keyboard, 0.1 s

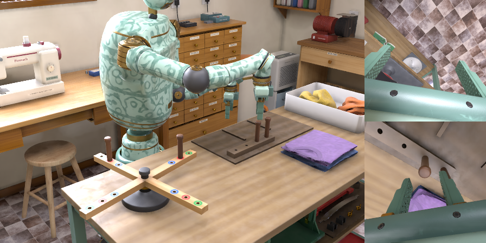R 297 606 1480, 1 100 -1, 9 1 100, 46. L 244 817 2019, 0 100 0, 26 0 97, 110. Base. Camera 1552, 0 40 92, 100 0 0

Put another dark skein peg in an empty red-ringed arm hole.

R> a1 f4
